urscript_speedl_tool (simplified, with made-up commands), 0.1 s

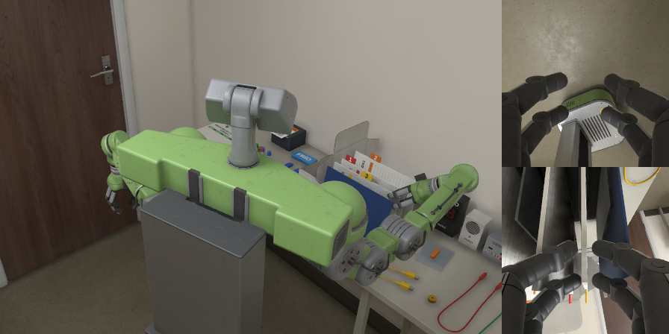R 502 992 1327, -56 68 48, -74 -14 -66, 13, tips 18 -15 147, 18 14 146, -18 14 146, -18 -12 146. L -412 1092 1391, 0 100 0, 86 0 51, 33, tips 18 25 147, 18 -25 147, -18 -25 147, -18 25 147. Base. Camera 1198, 1 55 83, 100 -2 0

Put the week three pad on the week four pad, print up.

right: speedl(in_tool([0.002, 0.001, 0.003, 0.00, 0.00, 0.00]), a=5)
right: rq_move(229)
right: set_thumb([0.000, 0.000, 0.000])
right: set_index([0.000, 0.000, 0.000])
right: set_middle([0.000, 0.000, 0.000])
right: set_ring([0.000, 0.000, 0.000])
left: speedl(in_tool([0.000, 0.000, 0.000, 0.00, 0.00, 0.00]), a=5)
left: rq_move(187)
left: set_thumb([0.000, 0.000, 0.000])
left: set_index([0.000, 0.000, 0.000])
left: set_middle([0.000, 0.000, 0.000])
left: set_ring([0.000, 0.000, 0.000])
set_base([0.000, 0.000, 0.00])
